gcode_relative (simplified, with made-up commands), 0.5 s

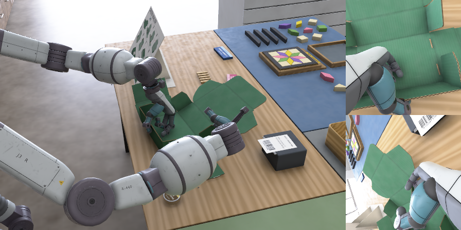R 842 -156 140, -5 100 -2, 58 2 -81, 32, tips 23 22 137, 24 94 138, 8 54 93. L 664 -22 29, -49 -38 -78, -80 -16 58, 35, tips 20 -17 142, 23 -89 145, 8 -54 93. Base. Camera 302 -1141 941, 29 76 -58, 92 -38 -4

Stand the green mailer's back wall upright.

T1 G91 G1 X-6.2 Y-18.5 Z-0.7 A-1.0 B1.6 C1.3 S31.6
T2 G91 G1 X0.0 Y0.0 Z0.0 A0.0 B0.0 C0.0 S56.4
